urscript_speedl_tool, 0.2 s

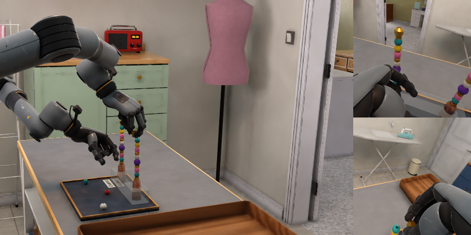R -113 404 1482, 15 95 26, 86 0 -51, 9, tips 17 34 123, 25 59 124, 6 61 124, -14 42 56. L -201 524 1562, 52 73 -44, -56 -10 -82, 24, tips 17 -19 124, 26 -74 125, 6 -44 75, -13 -40 67. Base. Camera 640, 1 23 97, 100 -4 0

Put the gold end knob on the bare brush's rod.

speedl(in_tool([0.027, -0.001, -0.006, 0.02, 0.00, -0.06]), a=5) # right
rq_move(255) # right
set_thumb([0.000, 0.000, 0.000]) # right
set_index([0.000, 0.000, 0.000]) # right
set_middle([0.000, 0.000, 0.000]) # right
set_ring([0.000, 0.000, 0.000]) # right
speedl(in_tool([0.067, -0.023, 0.164, -0.04, 0.14, -0.02]), a=5) # left
rq_move(191) # left
set_thumb([0.000, 0.000, 0.000]) # left
set_index([0.000, 0.000, 0.000]) # left
set_middle([0.000, 0.000, 0.000]) # left
set_ring([0.000, 0.000, 0.000]) # left
set_base([0.000, 0.000, 0.00])
